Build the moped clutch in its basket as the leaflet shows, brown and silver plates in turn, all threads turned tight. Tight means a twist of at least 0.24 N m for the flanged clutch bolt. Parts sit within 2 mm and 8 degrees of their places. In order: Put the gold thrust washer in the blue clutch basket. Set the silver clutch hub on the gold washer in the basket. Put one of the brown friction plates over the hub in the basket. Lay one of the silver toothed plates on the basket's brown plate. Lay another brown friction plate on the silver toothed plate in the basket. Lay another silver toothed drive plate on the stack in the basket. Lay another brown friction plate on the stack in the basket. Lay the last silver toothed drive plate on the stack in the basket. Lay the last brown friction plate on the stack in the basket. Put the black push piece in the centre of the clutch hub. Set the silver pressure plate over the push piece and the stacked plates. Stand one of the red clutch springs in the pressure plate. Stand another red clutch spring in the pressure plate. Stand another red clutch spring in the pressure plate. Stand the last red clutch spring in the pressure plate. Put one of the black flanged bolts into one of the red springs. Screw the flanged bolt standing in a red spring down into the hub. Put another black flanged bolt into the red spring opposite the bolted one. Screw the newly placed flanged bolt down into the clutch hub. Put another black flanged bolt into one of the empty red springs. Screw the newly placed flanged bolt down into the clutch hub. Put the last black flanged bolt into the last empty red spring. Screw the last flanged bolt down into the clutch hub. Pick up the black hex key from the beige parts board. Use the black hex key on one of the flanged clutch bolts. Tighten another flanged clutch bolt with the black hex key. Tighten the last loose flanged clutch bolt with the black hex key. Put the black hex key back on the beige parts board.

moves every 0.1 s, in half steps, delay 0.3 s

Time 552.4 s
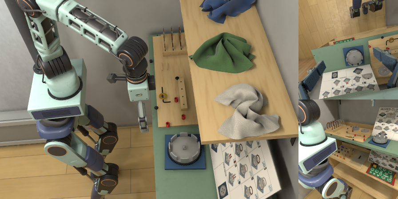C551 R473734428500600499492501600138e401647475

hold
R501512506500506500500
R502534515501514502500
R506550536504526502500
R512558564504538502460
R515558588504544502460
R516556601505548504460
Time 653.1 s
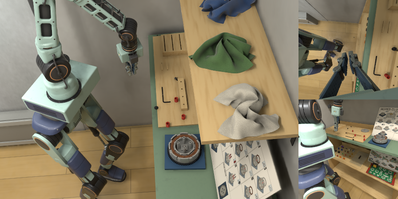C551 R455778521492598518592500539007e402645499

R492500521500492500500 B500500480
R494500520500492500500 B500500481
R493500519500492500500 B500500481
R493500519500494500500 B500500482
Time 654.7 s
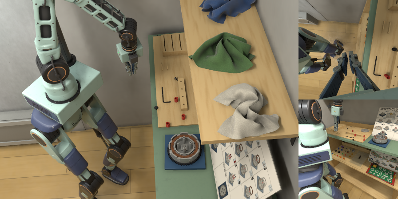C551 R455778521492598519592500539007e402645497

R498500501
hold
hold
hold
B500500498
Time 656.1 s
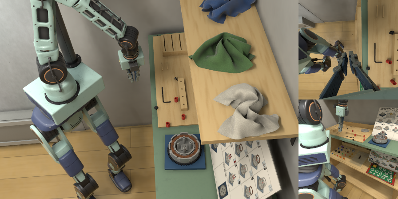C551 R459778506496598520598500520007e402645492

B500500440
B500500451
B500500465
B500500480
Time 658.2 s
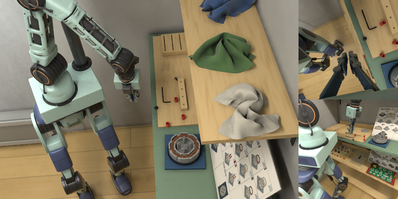C551 R459778481502598520600500490007e399645480

hold
Re496502482
Re496502479
R500498507500496500526
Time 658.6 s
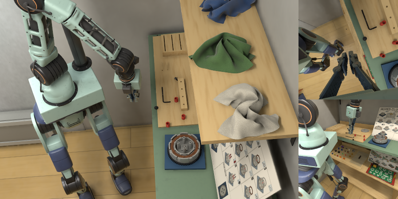C551 R458778481502598520600500490007e398645478

R499496532497484499500e498500501
R496494561496472500500
R493496587494460501500
R492500604491448501500
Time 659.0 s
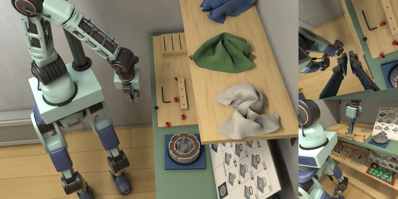C551 R459778484501598519600500496019e398645475

R489508606491444501500
R486518606494442501500
R486528601494442501500
R482538596494442499500
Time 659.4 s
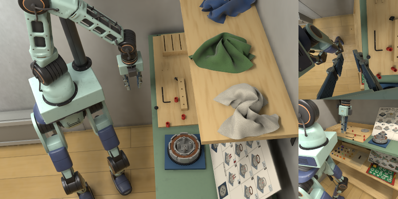C551 R457778505494599512595502531033e403646478

R479548591498442497500
R478558585501442497500
R476566579503442498500
R475572573504442495500
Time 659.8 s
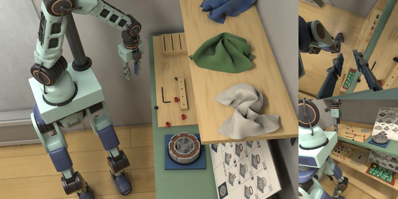C551 R454786527491600503573505569033e420652481

R473578566504444495500
R474584564502444496500e565558570
R479588556502444496500
R480590551504444495500
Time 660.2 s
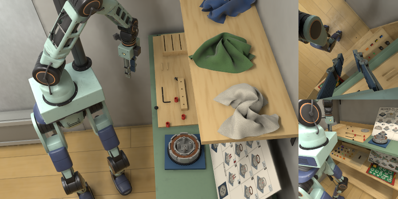C551 R449802543492600500536503593033e437663493

R480596548504450495500
R483602544503458493500
R487608536505464492500e504570604
R490610530506468491500e492572604
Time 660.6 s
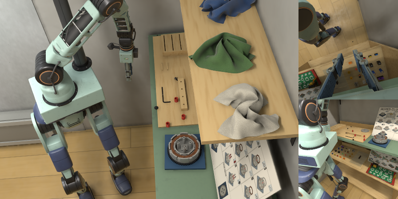C551 R445823555494600498496501600033e448678511

R495614522506470491500e482576603
R498614515505470492500e480584595
R501616506505468492500e497596566
R506616501505468492500e523610526
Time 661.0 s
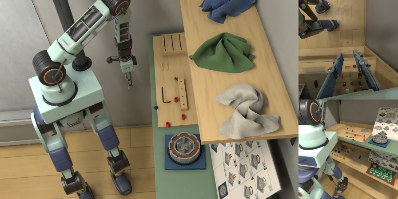C551 R442848562500600500470500595033e449695534

R510614496505470492500e541620493
R512604493505476492500e543614475
R509582492506480494500e530592476
R509554492504488495500e521560477
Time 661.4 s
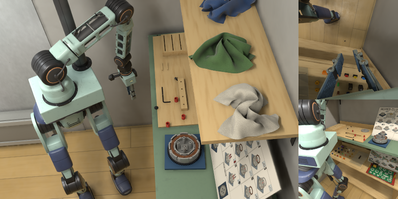C551 R442873562504600502448500585033e451718542

R508524495
R505506497502500499500
hold
hold
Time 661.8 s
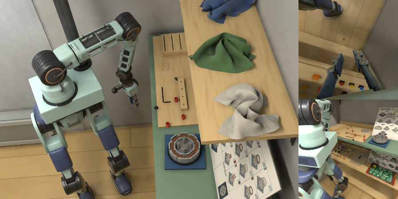C551 R443886561507600505439500579033e455732539

hold
Re510506489
R501500502e515506479
R498504504499498498500e518518472
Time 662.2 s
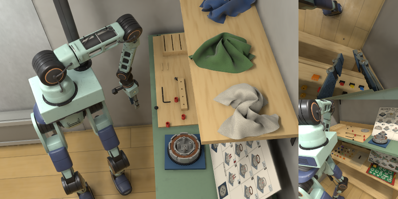C551 R443886561507600505439500579033e456733538

R485522517499494491500e505542490
R471546533500490486500e481568522
R454568548499484479500
R449574554498482475500
